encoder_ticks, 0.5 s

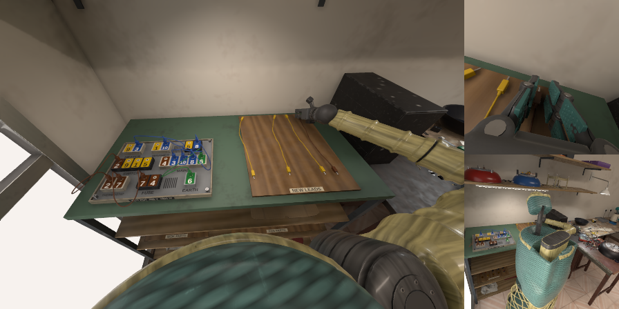R joints 121 96 54 111 39 41 56, 717 -705 41, 83 -25 -50, -29 -96 0, 22. Torso joints 499. Base. Head -22 46. Camera 124 -36 529, 64 -26 -72, -38 -93 0
3424,3146,2662,3314,2488,2511,2687,22,499,0,0,2048,1795,2572

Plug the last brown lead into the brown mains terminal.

3422,3147,2659,3309,2488,2503,2686,0,499,0,0,2048,1797,2572
